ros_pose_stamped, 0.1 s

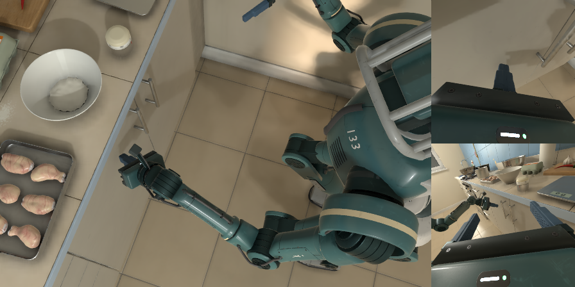R 472 -264 976, 57 81 -12, 82 -57 0, 110. L 646 156 742, 77 -28 -58, -52 -79 -32, 0. Camera 283 441 1902, 11 -33 -94, -95 -31 0
right_pose: {position: {x: 0.4717, y: -0.2635, z: 0.9757}, orientation: {x: -0.665, y: -0.346, z: -0.588, w: 0.304}}
right_gripper: {position: 0.1100}
left_pose: {position: {x: 0.6456, y: 0.1563, z: 0.7416}, orientation: {x: -0.827, y: 0.324, z: -0.460, w: 0.012}}
left_gripper: {position: 0.0000}

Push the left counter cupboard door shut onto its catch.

right_pose: {position: {x: 0.4717, y: -0.2634, z: 0.9757}, orientation: {x: -0.664, y: -0.346, z: -0.588, w: 0.305}}
left_pose: {position: {x: 0.6487, y: 0.1563, z: 0.7416}, orientation: {x: -0.827, y: 0.324, z: -0.460, w: 0.012}}
